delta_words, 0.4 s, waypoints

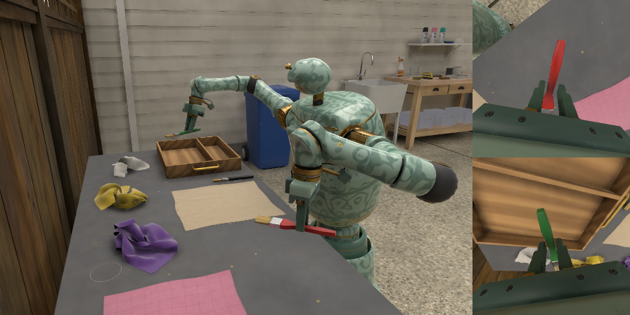R -223 396 1521, -26 94 -23, 68 1 -73, 19. L 160 423 716, -2 100 -2, -43 -3 -90, 24. Base. Camera 563, 0 33 94, 100 0 0

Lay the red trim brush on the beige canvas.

R right 6 down 10 near 31 ccw 14 close 6 L left 102 down 12 away 129 cw 18 tipleft 1 close 7 B500500500
